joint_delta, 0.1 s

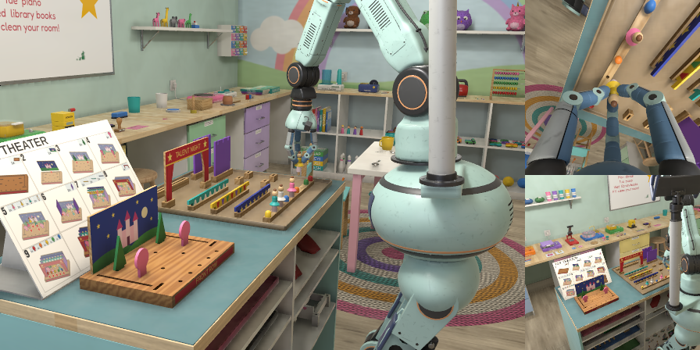R joints 27 25 124 5 25 -31, 351 -185 116, 1 -1 -100, 100 0 1, 9, tips 0 -12 146, 13 8 146, -8 5 146. Torso joints 309. Base. Camera -120 1361 476, 35 -90 -25, -93 -36 2

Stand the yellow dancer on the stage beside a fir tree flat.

R441457514485529574491t500507497i491494495m508496495 B500500500
